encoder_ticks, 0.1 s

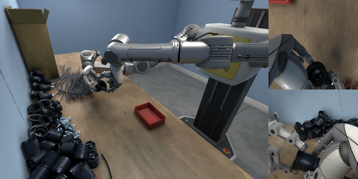R joints 55 18 44 40 -130 102 151, 747 -228 82, -32 76 -56, 86 48 16, 17, tips 15 27 134, 17 71 135, 7 48 68, -11 46 60. L joints 97 10 -88 40 -66 67 -3, 726 -206 101, 46 -66 -59, 48 -38 79, 32, tips 13 -16 134, 17 -82 136, 7 -48 68, -11 -47 60. Torso joints 548. Camera 934 392 455, -47 -72 -51, -85 53 4
2675,2250,2554,2508,573,3205,3761,17,15,27,134,17,71,135,7,48,68,-11,46,60,3154,2164,1046,2498,1302,2816,2011,32,13,-16,134,17,-82,136,7,-48,68,-11,-47,60,548

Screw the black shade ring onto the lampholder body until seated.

2674,2250,2554,2508,572,3204,3761,2,20,66,118,24,31,115,7,48,68,-11,45,60,3216,2168,969,2587,1175,2764,1945,17,13,-23,133,17,-72,135,7,-48,68,-11,-47,60,548
